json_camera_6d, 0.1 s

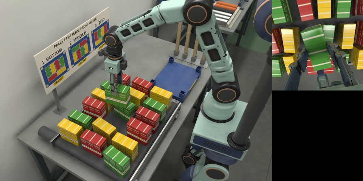R -91 -15 1206, 0 72 69, 36 -64 68, 51. Base. Camera 1065, 0 -73 -69
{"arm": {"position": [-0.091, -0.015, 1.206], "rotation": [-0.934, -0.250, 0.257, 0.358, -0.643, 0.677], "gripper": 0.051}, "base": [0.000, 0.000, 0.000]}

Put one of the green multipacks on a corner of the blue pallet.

{"arm": {"position": [-0.076, -0.068, 1.241], "rotation": [-0.927, -0.261, 0.269, 0.375, -0.639, 0.672], "gripper": 0.038}, "base": [0.000, 0.000, 0.000]}
